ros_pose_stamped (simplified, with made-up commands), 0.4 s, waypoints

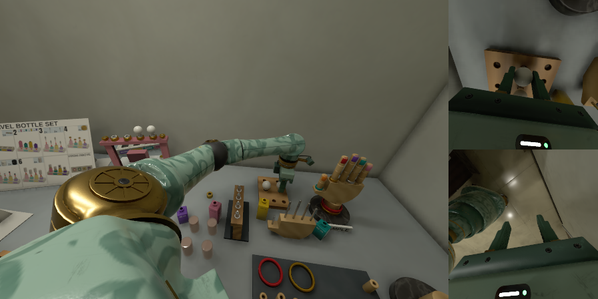R 332 -377 143, -1 0 -100, 51 -86 -1, 54. L 584 353 53, 1 0 -100, -71 -70 0, 34. Base. Head 58 34. Camera 124 75 565, 44 70 -56, 85 -53 0
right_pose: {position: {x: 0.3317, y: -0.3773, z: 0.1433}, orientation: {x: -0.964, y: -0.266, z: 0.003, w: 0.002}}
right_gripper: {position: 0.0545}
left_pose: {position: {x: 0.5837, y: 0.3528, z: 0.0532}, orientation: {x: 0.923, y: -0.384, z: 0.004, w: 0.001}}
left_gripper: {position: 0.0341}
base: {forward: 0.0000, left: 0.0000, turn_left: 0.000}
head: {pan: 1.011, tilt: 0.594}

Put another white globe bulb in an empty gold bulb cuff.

right_pose: {position: {x: 0.3316, y: -0.3775, z: 0.1434}, orientation: {x: -0.964, y: -0.266, z: 0.003, w: 0.002}}
left_pose: {position: {x: 0.5683, y: 0.3703, z: 0.1149}, orientation: {x: 0.934, y: -0.357, z: 0.003, w: 0.001}}
left_gripper: {position: 0.0000}
head: {pan: 1.008, tilt: 0.595}
